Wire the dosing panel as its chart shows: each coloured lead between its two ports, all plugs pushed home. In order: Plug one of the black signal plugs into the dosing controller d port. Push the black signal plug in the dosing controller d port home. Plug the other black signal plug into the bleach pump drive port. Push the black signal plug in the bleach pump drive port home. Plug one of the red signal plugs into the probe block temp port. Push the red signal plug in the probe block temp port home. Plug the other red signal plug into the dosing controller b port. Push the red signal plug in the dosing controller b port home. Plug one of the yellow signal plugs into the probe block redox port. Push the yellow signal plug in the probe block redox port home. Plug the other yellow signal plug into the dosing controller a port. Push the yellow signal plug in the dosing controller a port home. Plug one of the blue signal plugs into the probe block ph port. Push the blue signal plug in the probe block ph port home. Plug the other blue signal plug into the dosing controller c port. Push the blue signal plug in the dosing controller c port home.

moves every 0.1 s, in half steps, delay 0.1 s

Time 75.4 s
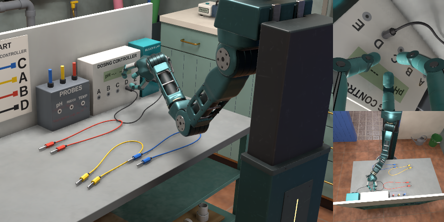C523 R472676754441561553449523417031t500477653i520512653m479512653e526675658

R427516418481466488500
R428518419480466490500
R430522417479466489500
R431522415480468487500
R432520414481468485500
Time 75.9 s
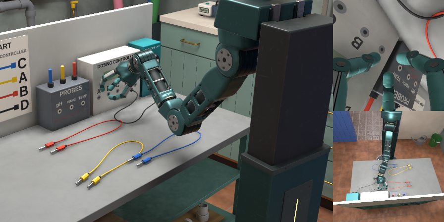C523 R451681729436575520481509402031t500477653i520512653m479512653e520674656

R437520410483470486500
R440520407483470486500
R442518406484472488500
R444516405484472488500
R445516403484470488500
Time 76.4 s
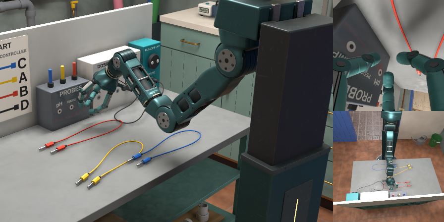C523 R435687705445583491508495400031t500477653i520512653m479512653e510670653

R442514406485470486500
R437514410486470484500
R436512419488470485500
R443510437490476489500
R456506458493482493500
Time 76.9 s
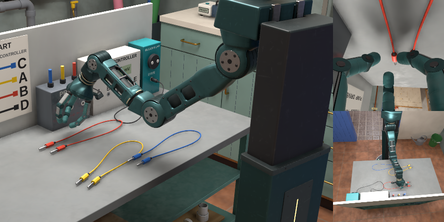C523 R420691680462587468532480407031t500477653i520512653m479512653e499663649

R478502479495490497500
hold
hold
hold
R498506496495500504500
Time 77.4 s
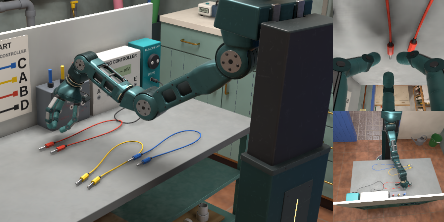C523 R414692674468586461539475411031t500477653i520512653m479512653e494658649

R495514492490500508500
R495520490484498514500
R494522487480498516500
R494524484478498517500
R493524486480498516500
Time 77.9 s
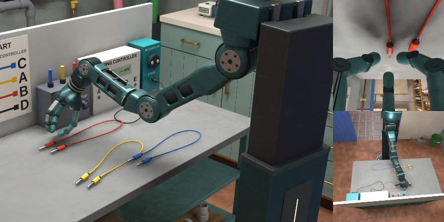C523 R413695672461579453542470415031t500477653i520512653m479512653e496661650

R494530487484498514500
R493532488489500510500
R496530491494500506500
R497524493
R499514497
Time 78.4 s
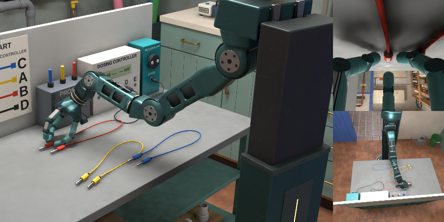C523 R411702668454568443547464419031t500477653i520512653m479512653e500664650

hold
Rt500498501i501501500
Rt500497501
Rt500501501i498499500m503498500
R501508498t500504501i496498501m505497500
hold
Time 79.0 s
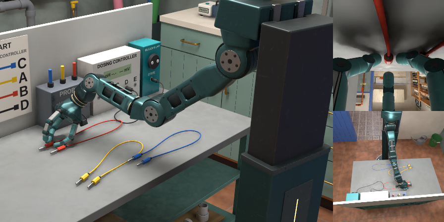C523 R411703669453568443547465419028t500479652i519511652m480512653e500664650

Rt500504500i496498500m505497499
Rt500503500i496498500m505497500
Rt500503499i495497498m505497498
R501500498t500506497i491495495m508495495
R500478500t500509495i488493492m510494493
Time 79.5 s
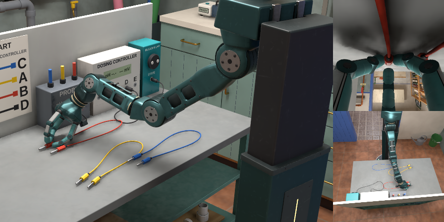C523 R411703668454568443547464419014t500485652i514508653m487507652e500664650

R499450502498502499500t500507497i491495495m506497497
R505424510500510500500t500503498i495497497m498501501
R517418518500520500500t500502499i497498498m495503503
R527436524500530500500t500503499i495497498m497502502
R531460529498534499500t500505498i494496497m501500500
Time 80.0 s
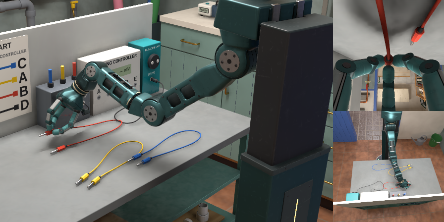C523 R412690670450568446541464416010t500485652i513508652m492504649e500664650

R533478530498536499500t500506497i493495496m503498498
R533484530500538500500t500507497i491495496m504498498
R534488529500538500500t500508497i490494495m504498498
R534488529498536499500t500508496m503498498
R534488529499536497500t500506497i492495496m500500499
